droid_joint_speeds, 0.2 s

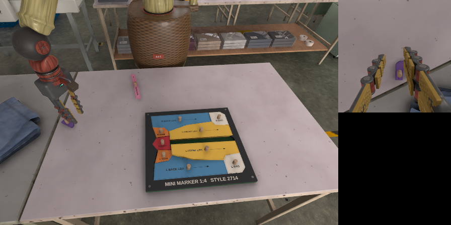R joints 26 40 29 68 0 43 87, 648 -298 886, 0 0 -100, 92 -40 0, 35. Torso joints 298. Base. Camera 1087 53 1401, -65 1 -76, 0 100 1

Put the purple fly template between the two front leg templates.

[0.27, 0.18, -0.06, -0.17, 0.06, 0.07, -0.37, 0.74, 0.000, 0.000, 0.000, 0.00]
